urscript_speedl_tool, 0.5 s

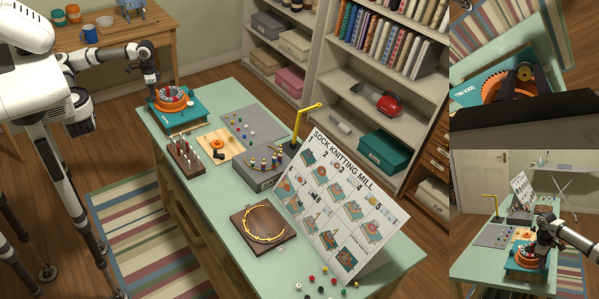R -331 982 1386, 0 100 0, -26 0 96, 33. Base. Camera 1083, 0 69 72, 100 0 0

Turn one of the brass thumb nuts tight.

speedl(in_tool([0.000, 0.001, -0.048, 0.00, 0.00, -0.63]), a=5)
rq_move(187)
set_base([0.000, 0.000, 0.000])
